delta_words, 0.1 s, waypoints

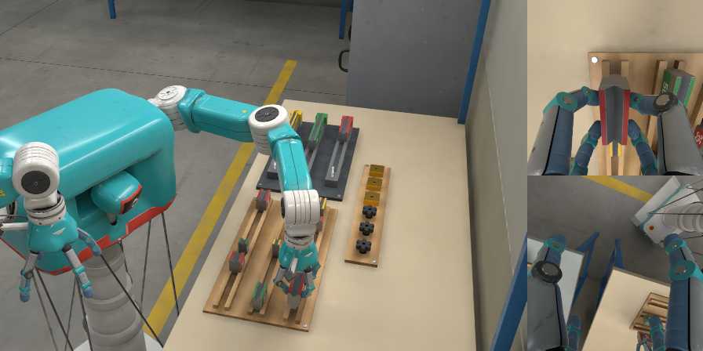R -353 727 769, 0 100 0, 64 1 77, 126, tips 0 -73 123, 72 0 123, 0 72 123, -72 0 123. L 69 933 944, -1 100 0, -86 -1 -52, 36, tips 0 24 123, 26 0 122, 0 -26 122, -24 0 122. Base. Camera 1871, 0 56 83, 100 0 0

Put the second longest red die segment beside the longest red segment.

R left 1 tipaway 0 L right 5 up 35 away 22 tipnear 1 close 15t500473485i464500476m501536477r535500477 B501500499
